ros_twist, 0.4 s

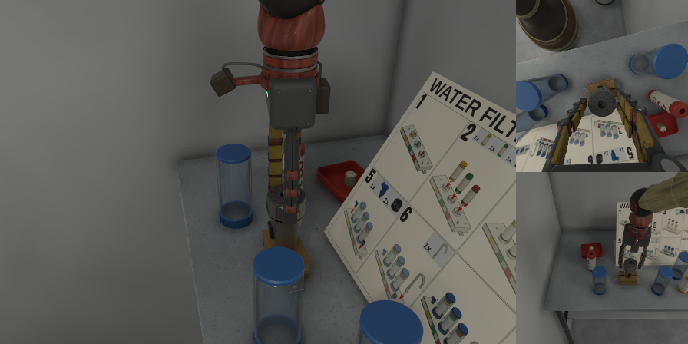R 709 141 129, 0 0 -100, 53 85 0, 63. Camera 397 -246 474, 48 70 -53, 82 -57 -1

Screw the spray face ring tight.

twist: {linear: {x: -0.001, y: 0.001, z: 0.001}, angular: {x: 0.01, y: -0.01, z: 2.02}}
gripper: {position: 0.063}
